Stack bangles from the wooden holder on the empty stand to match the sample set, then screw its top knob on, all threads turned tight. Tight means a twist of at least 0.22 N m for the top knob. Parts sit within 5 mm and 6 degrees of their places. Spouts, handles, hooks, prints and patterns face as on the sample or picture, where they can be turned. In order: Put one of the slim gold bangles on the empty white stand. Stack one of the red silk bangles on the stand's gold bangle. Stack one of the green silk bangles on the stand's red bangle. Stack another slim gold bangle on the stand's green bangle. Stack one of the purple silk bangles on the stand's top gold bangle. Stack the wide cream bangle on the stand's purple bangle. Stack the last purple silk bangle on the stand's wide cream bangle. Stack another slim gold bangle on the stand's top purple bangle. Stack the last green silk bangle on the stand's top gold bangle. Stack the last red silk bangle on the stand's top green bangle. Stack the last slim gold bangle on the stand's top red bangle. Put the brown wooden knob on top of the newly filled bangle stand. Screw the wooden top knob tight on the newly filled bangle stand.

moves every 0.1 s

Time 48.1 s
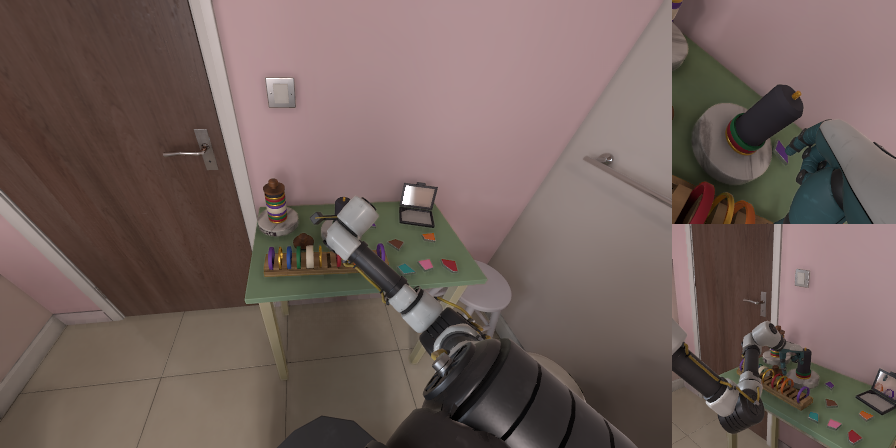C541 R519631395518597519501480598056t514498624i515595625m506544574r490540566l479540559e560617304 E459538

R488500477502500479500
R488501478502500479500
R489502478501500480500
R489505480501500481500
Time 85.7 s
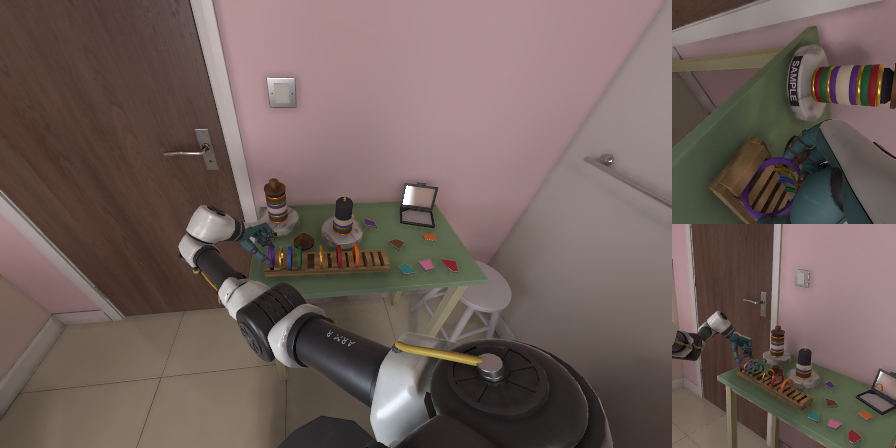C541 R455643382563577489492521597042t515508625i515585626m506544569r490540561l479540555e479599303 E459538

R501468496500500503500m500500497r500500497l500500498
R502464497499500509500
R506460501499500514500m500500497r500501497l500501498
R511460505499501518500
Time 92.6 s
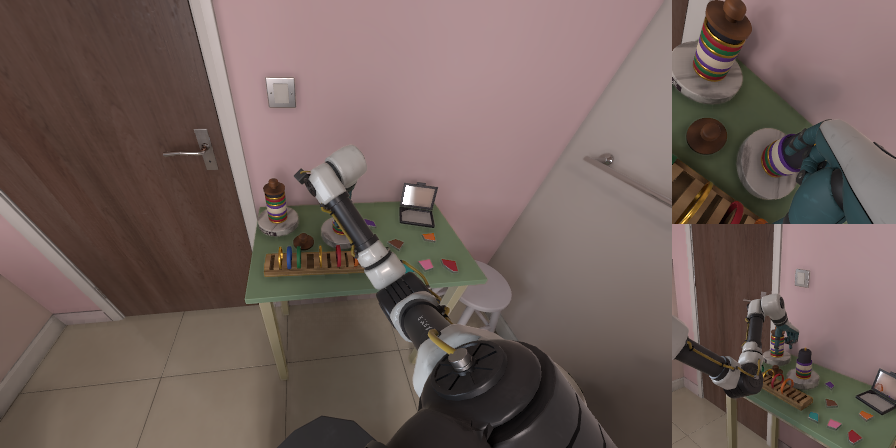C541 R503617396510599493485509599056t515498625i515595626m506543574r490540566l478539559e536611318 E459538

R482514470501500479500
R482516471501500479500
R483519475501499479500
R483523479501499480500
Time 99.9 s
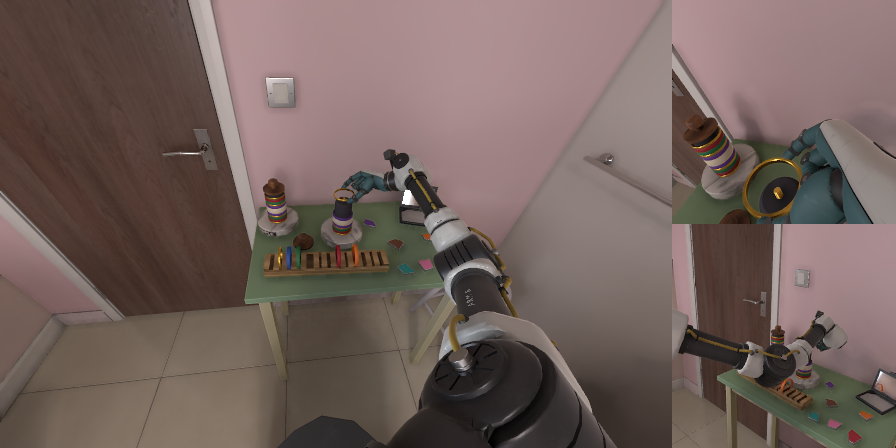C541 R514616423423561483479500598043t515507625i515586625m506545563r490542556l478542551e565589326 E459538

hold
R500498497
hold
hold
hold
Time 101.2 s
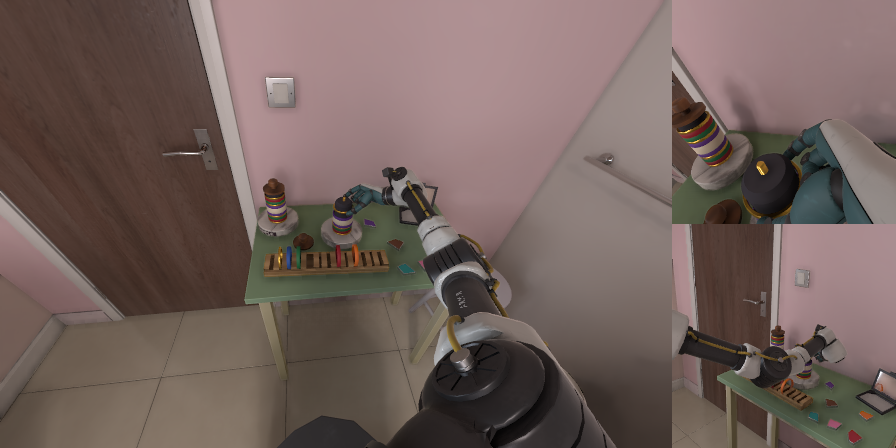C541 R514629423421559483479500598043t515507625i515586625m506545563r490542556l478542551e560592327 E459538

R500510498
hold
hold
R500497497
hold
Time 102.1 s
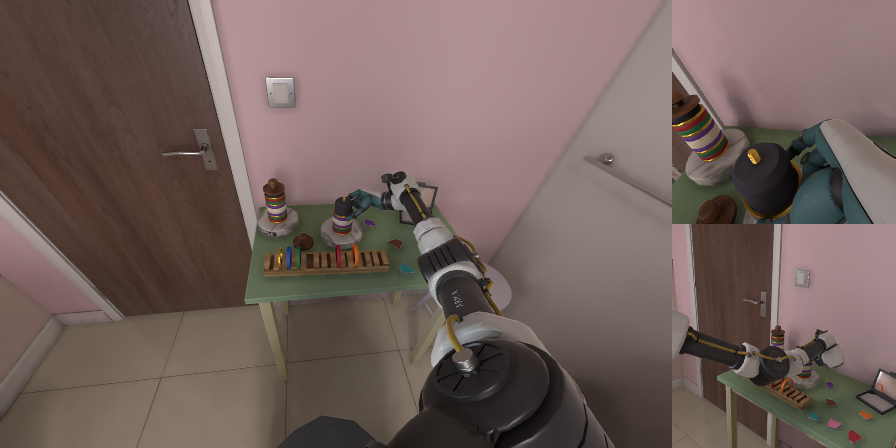C541 R514633423421559483479500598046t516505625i515587625m506545563r490542556l478542551e558592327 E459538

Rt499492500i500509500m500499503r500499502l500499501
R500495497t500494500m500500506r501497503l501497503
R500490497i500504500m500499507r500499506l500499504
R501483498m500500506r500499504l500499503
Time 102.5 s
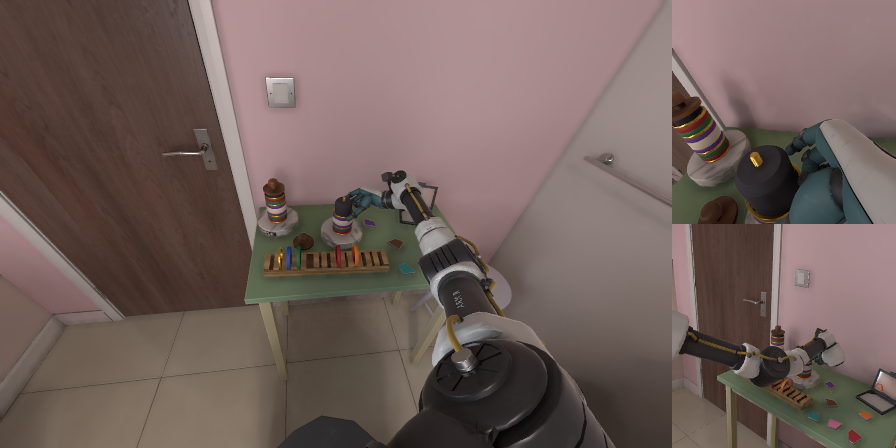C541 R514632423421559483479500598056t515499625i515595625m506544569r490540560l478540553e559592327 E459538

R501474498500500496500m500500505r500500503l501499505
R501465498501500490500r500500502
R500460498502500485500m500500502r500500502l501500504
R499460497502500482500r500500502l500500502
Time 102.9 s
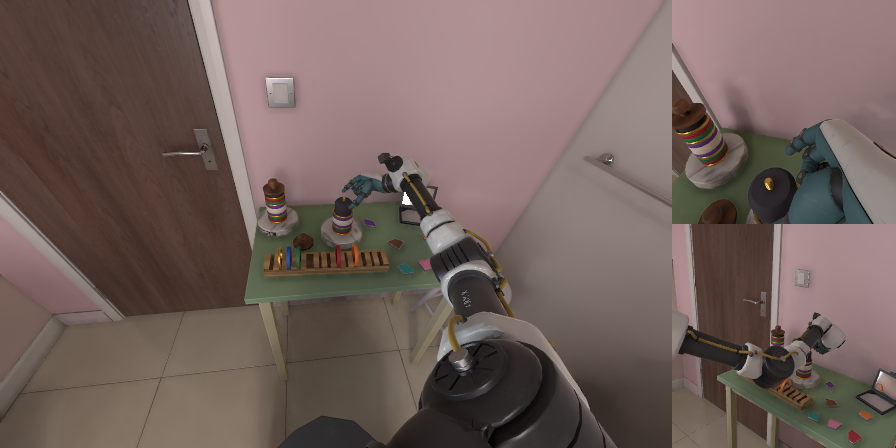C541 R515618423431571484479502598056t515499625i515595625m506544574r490540564l479539559e563590326 E459538

R495464493502500480500r500500502
R489469487502500479500r500500502
R482481481502500480500
R478495476502500480500
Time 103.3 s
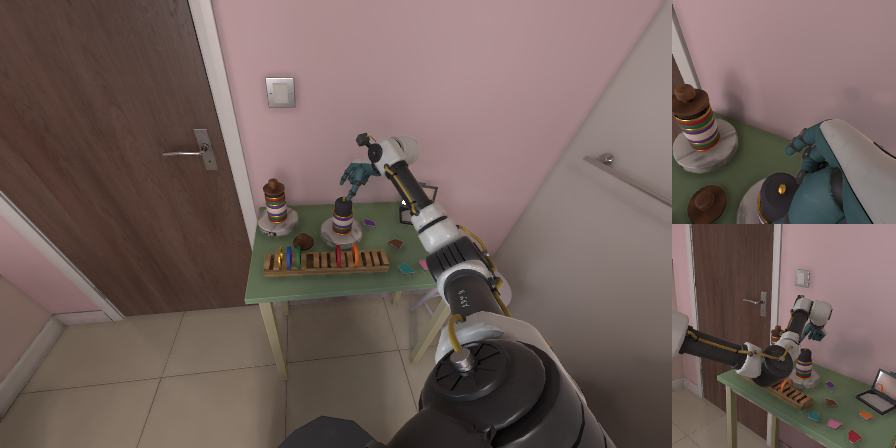C541 R511609418454588487480505598056t515499625i515595625m506544574r490540566l479539560e562591327 E459538

R476506474502500480500
R475510474502500480500
R474511474502500480500
R474511474502500480500
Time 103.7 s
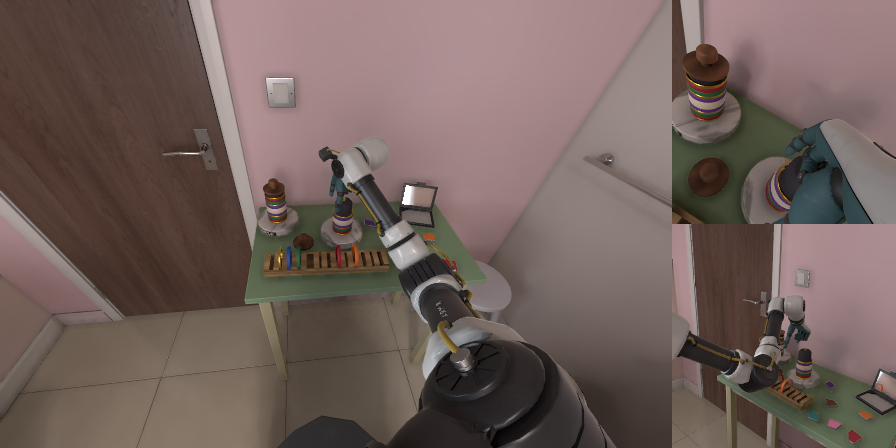C541 R502614408481598490483507598056t515499625i515595625m506544574r490540566l479539560e550601325 E459538

R474512474502500479500
R475512475502500479500
R475512474502500479500
R475513474501500479500
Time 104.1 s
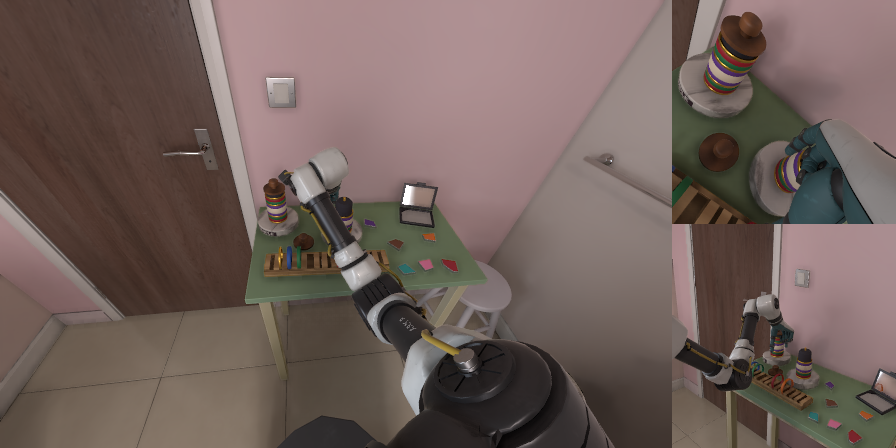C541 R493620398509599493486509599056t515499625i515595625m506544574r490540566l479539560e527611319 E459538

R475513475501500479500
R475514475502500479500
R475515475502500479500
R475515476502500479500
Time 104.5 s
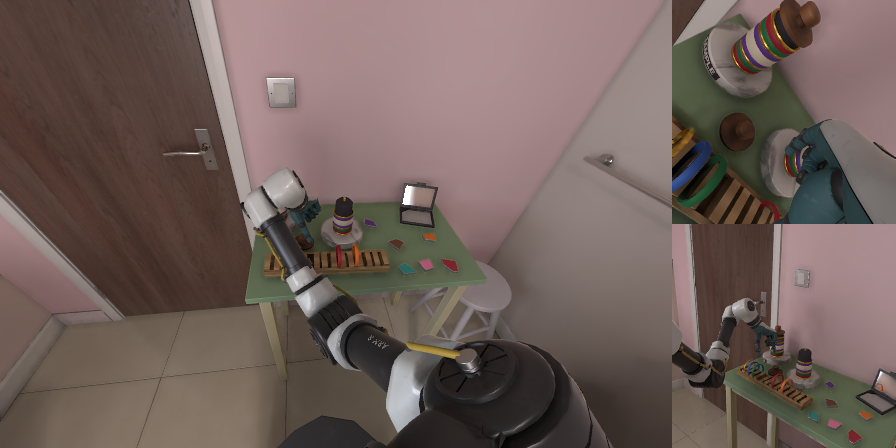C541 R485625390534594494488510599056t515499625i515595625m506544574r490540566l479539560e506615308 E459538

R476516478502500480500
R478518481502500481500
R484518487502500484500
R490515495501499488500
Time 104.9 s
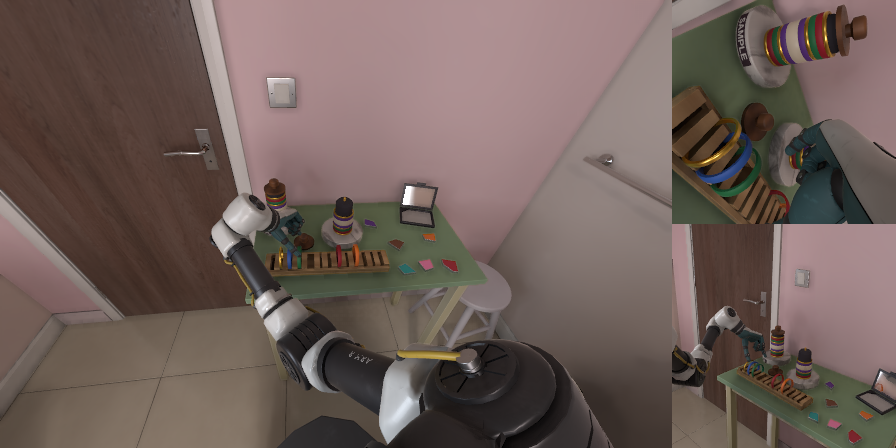C541 R477633382559581497491510599056t515499625i515595625m506544574r490540566l479539560e494616299 E459538

R496509500501499493500
hold
hold
hold
hold
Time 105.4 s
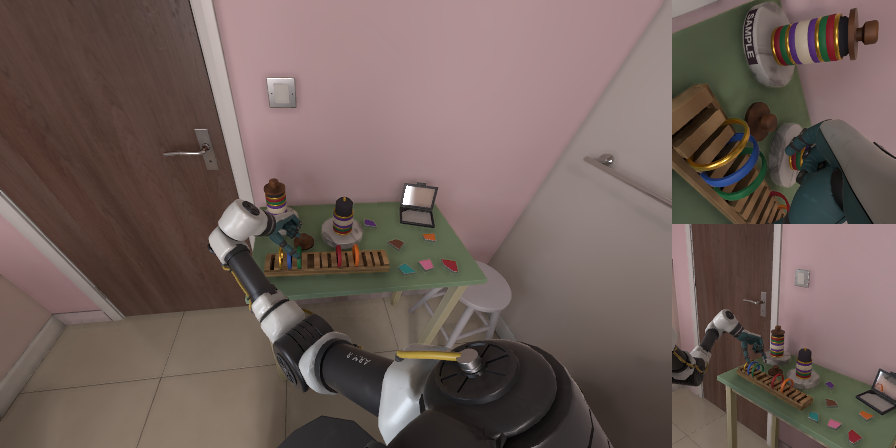C541 R476635383562578498491510599056t515499625i515595625m506544574r490540566l479539560e492615298 E459538

hold
R501499499
R501499500500501500500
hold
hold
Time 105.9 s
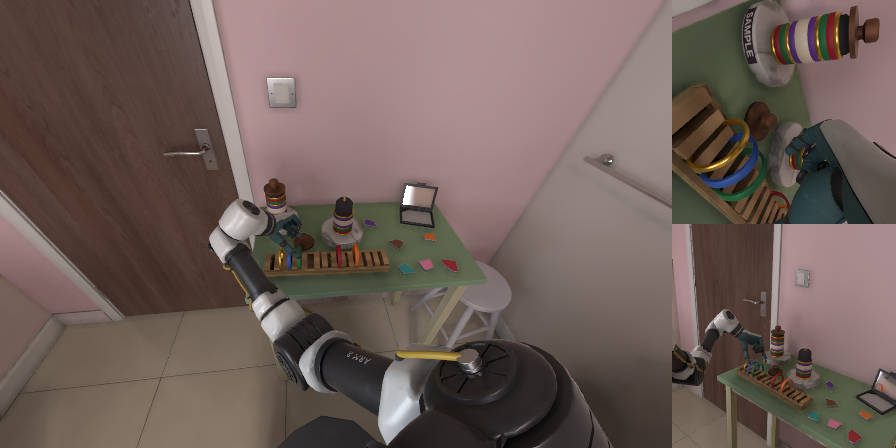C541 R476635383562578497492510599056t515499625i515595625m506544574r490540566l479539560e492615298 E459538

hold
R500508499
R500519500t500504501i500495501m500500499r500500499l500500499
R500526500500499500500t500502500i500497500m500500501r500501500l501500500
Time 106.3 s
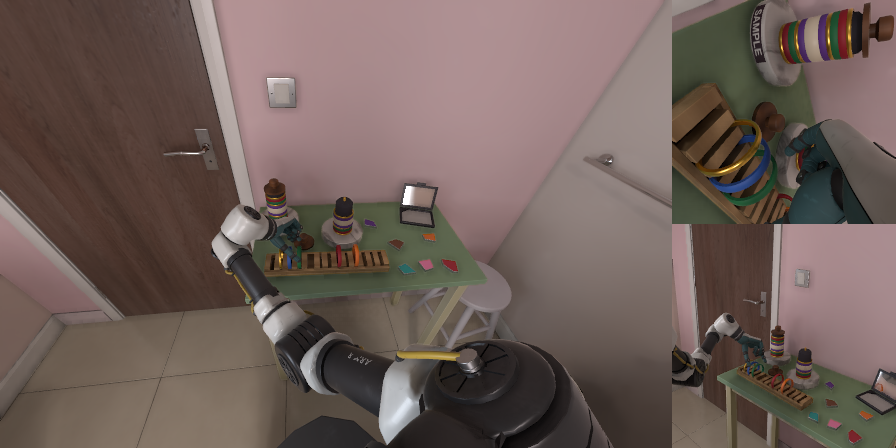C541 R476641383562578497492511599053t516501625i515593626m506544574r490540565l478539559e493616298 E459538

R499523500t500503500i500497500m500500499
R499517500t499506500i500494500m500500497r500500498l500501498
R499510499t499500500i500499500m500499500r500499500l499500500
R500504499t500498500i500503500m500500502r500500501l500500501
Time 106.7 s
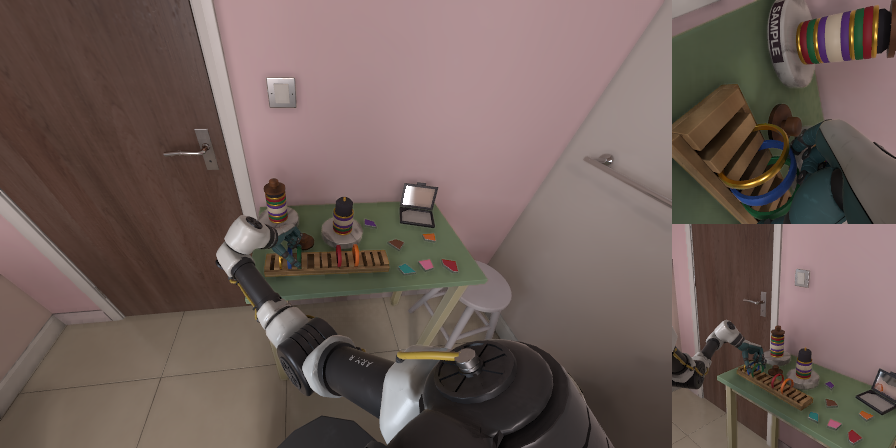C541 R476647384562578497491510599048t515503625i515589626m506543573r490540565l478539559e494617297 E459538

Rm500500502
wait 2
Rt500503499i500496499
Rt500509500i500490500
R499498499t500510500i500490500
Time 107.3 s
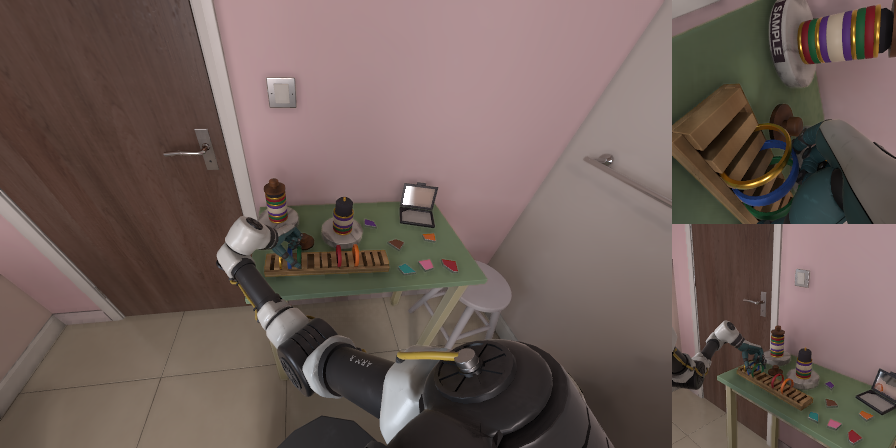C541 R476648384562578497491510599045t515505625i515588625m506543574r490540566l479539560e494617297 E459538

Rt500504500i500496500r500500499l500500499
Rt500509500i501491500m500500497r500500497l500500498
Rt500515499i501485499l501500497
R500497499t501516499m500500497r500500497
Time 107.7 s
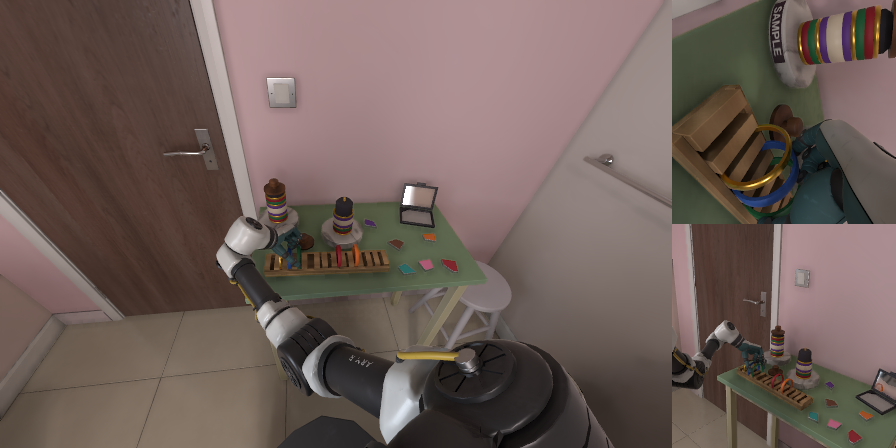C541 R476648384562578497491510599042t515507625i515585625m506543572r490540564l479539558e494617297 E459538

R500492499t501517499i501484499m500500497r500500497l501501497
R500486498i501483499m500500497r500500497
R500478497m500500497r500500497l500500498
R501472496500500501500m500500497r500500497l500500498
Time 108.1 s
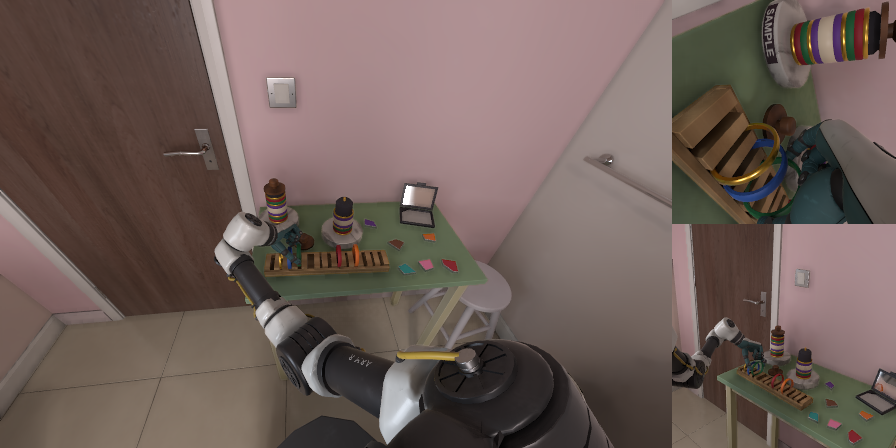C541 R476643383562578497491510599042t515508625i515585625m506544568r490540560l479540555e493616297 E459538

R502467498499500506500
R505466502499500512500m500500497r500501498l500501498
R509467507498500517500
R513470510498500519500
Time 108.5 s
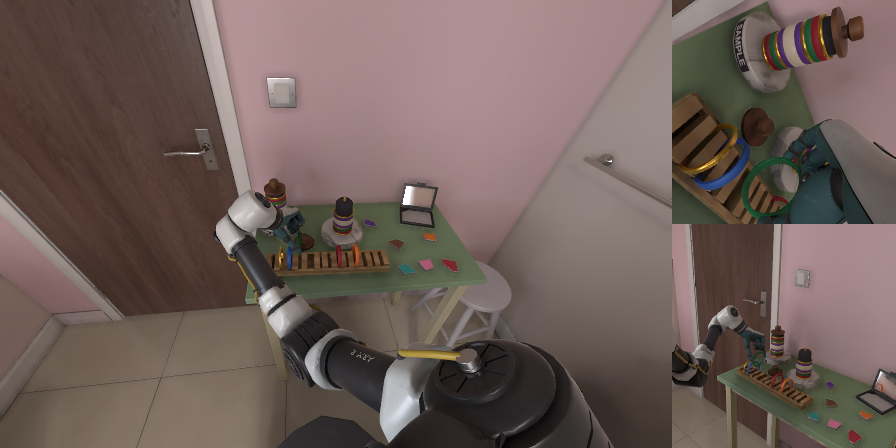C541 R477632384553585497490510599042t515508625i515585625m506544565r490541558l479541553e496615301 E459538

R516473513498500520500m500501498r499501499l500501499
R519477516498500520500
R521481518498500520500
R522484519498500519500r500501499l500500499
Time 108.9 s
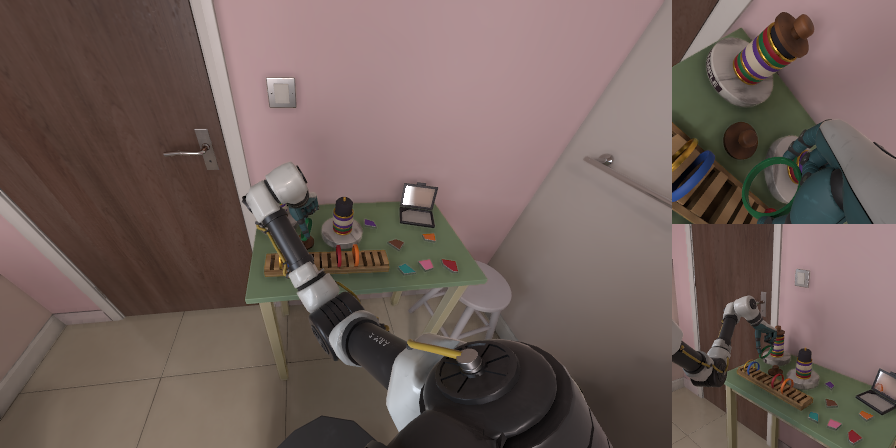C541 R484622391524597494486510599042t515508625i515585625m506545563r490542557l478542552e509614311 E459538

R522486519498500520500
R522487519498500520500
R522488519498500520500
R522488519498500520500
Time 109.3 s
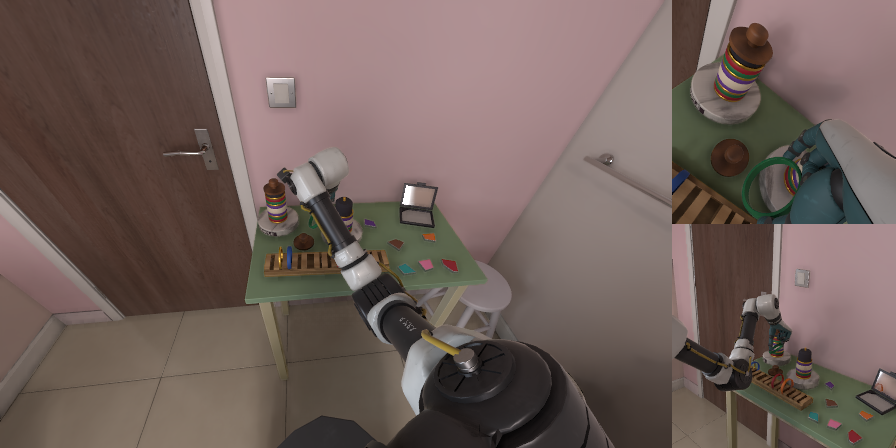C541 R491619398500600491484509598042t515508625i515585625m506545563r490543556l478542551e530610320 E459538

R522488520499500521500
R522489520498499521500
R522489519498499521500
R522489519498500520500
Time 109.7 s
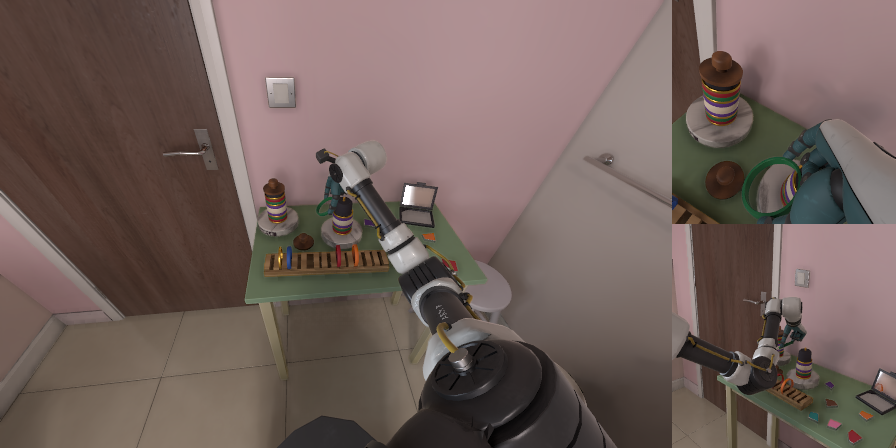C541 R500614408469594487480507598042t515508625i515585625m506545563r490543556l478542551e552601324 E459538

R523490520498500520500
R522490520498500521500
R523493521499501521500
R523496521499501520500
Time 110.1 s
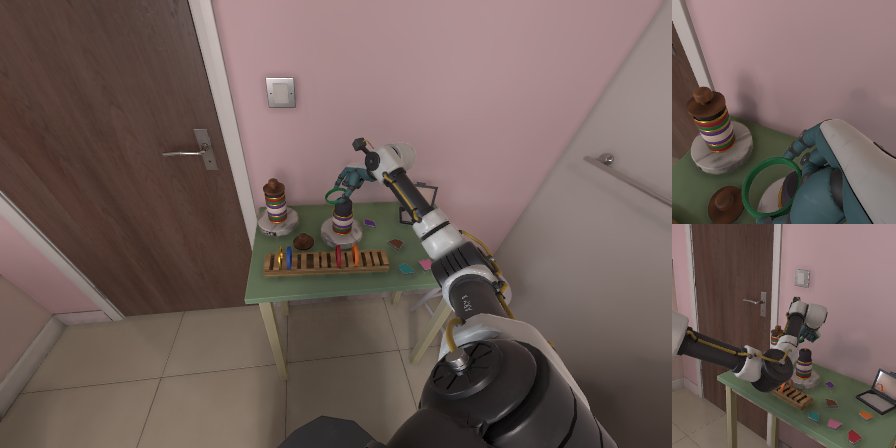C541 R508610417444581485479504598042t515508625i515585625m506545563r490543556l478542551e565591325 E459538

R520504518498500519500
R515511513498500518500
R508514506499500514500
R503511501500500509500
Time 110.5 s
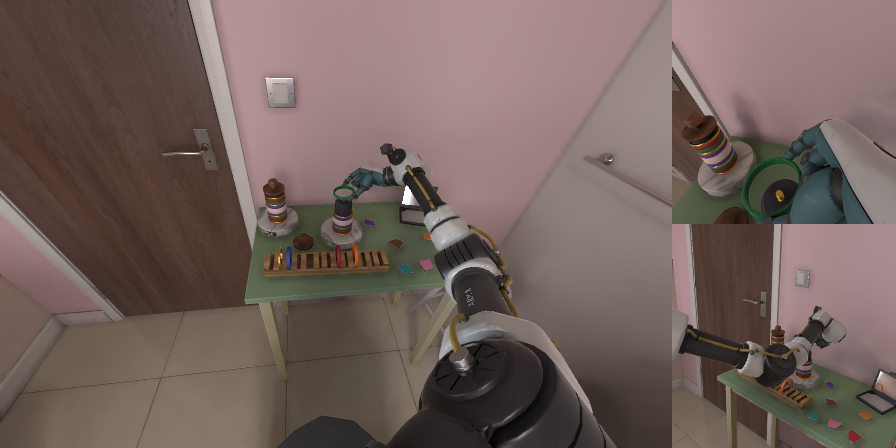C541 R514613423427566483479501598042t515508625i515585625m506545563r490543556l478542551e565588326 E459538

R500505498
hold
hold
hold
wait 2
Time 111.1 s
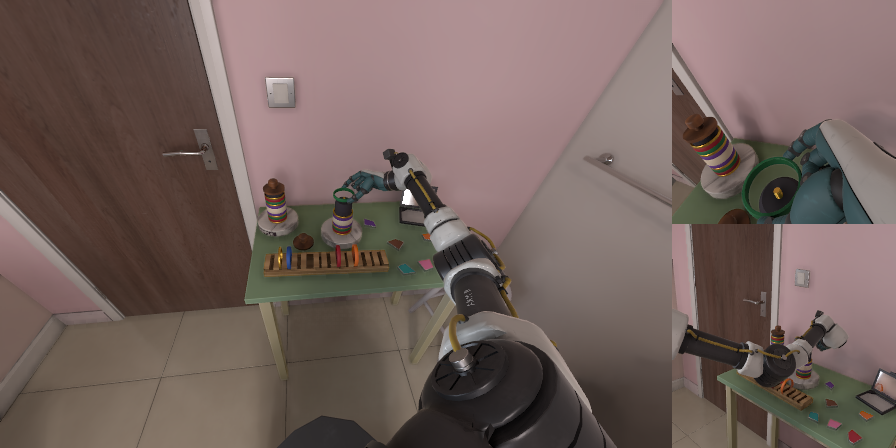C541 R514615423423562483479500598042t515508625i515585625m506545563r490543556l478542551e564589326 E459538

R500497497
hold
R500497497
hold
hold
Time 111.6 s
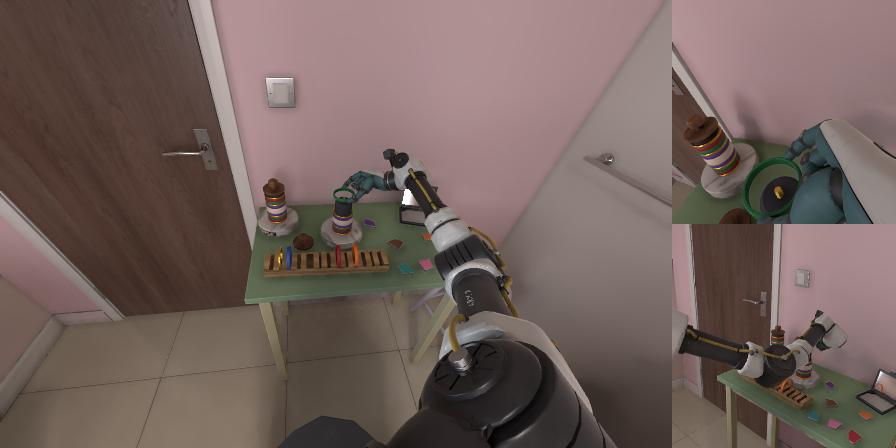C541 R514615423423562483478500598042t515508625i515585625m506545563r490543556l478542551e565589326 E459538

R500505499500501502500
R501513499500501503500
R501517498501501503500
R500515498
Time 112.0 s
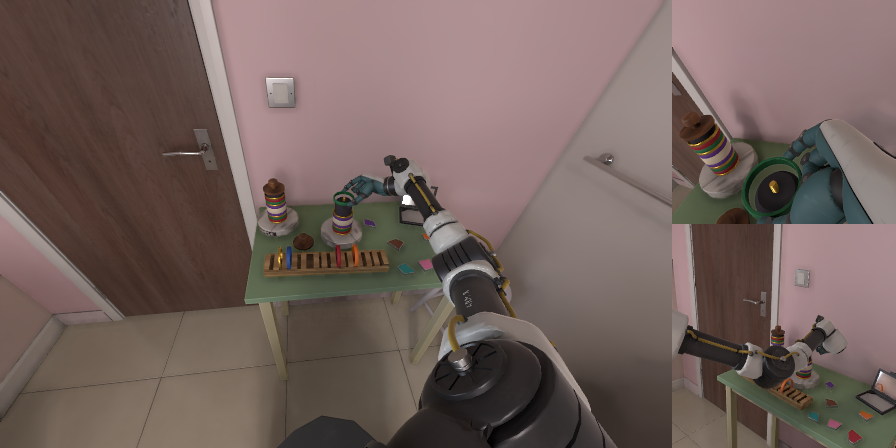C541 R514620423421559484479499598042t515508625i515585625m506545563r490543556l478542551e564590326 E459538

R500516498
R499516498
R499517498
R500515498
